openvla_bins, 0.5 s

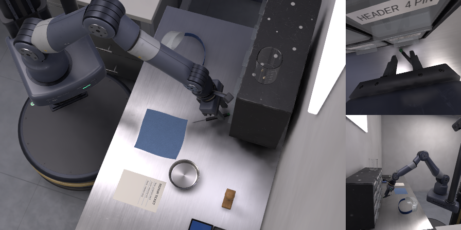R 167 -13 1703, 44 45 77, -23 89 -39, 37. Camera 1589, -3 -40 -92

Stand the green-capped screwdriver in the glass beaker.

135 133 131 128 128 128 80
